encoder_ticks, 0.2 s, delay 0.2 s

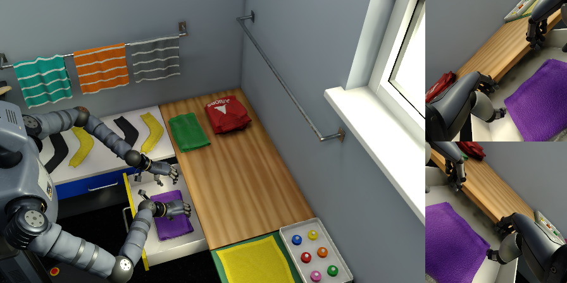R joints 49 24 -82 88 8 -54 69, 580 -29 807, 18 4 -98, 95 24 18, 45, tips 15 17 124, 21 77 125, 4 77 125, -12 77 122, -28 79 109. L joints 49 43 -82 94 12 -42 67, 579 157 808, 18 -5 -98, -95 24 -19, 45, tips 15 -17 124, 21 -77 125, 4 -77 125, -12 -78 122, -28 -79 109. Torso joints 750. Base. Camera 400 -1091 2397, 21 66 -73, 95 -31 -1
2601,2326,1118,3048,2140,1436,2833,45,15,17,124,21,77,125,4,77,125,-12,77,122,-28,79,109,2600,2533,1118,3120,2187,1567,2809,45,15,-17,124,21,-77,125,4,-77,125,-12,-78,122,-28,-79,109,750,0,0,2048

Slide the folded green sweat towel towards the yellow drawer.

2601,2329,1119,3053,2138,1435,2833,58,15,8,124,21,85,125,4,86,125,-12,86,122,-28,88,109,2601,2534,1119,3122,2188,1566,2809,37,15,-21,124,21,-73,125,4,-72,125,-12,-73,122,-28,-74,109,751,0,0,2048
